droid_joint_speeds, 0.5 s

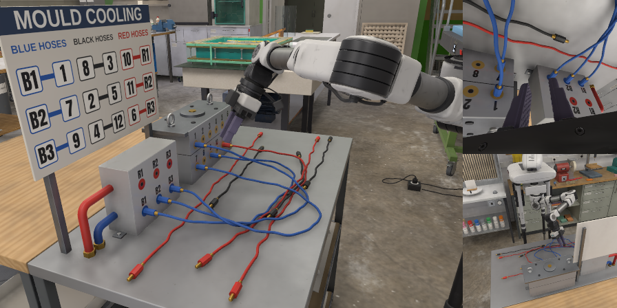R joints -58 109 89 112 -78 -85 -93, 779 67 169, 40 30 -87, -59 81 1, 25. Torso joints 590. Base. Camera 424 891 489, 35 -85 -38, -93 -38 -2

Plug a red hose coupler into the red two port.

[-0.42, -0.14, -0.07, 0.00, 0.10, -0.15, -0.01, 0.77, 0.001, 0.000, 0.000, 0.000]
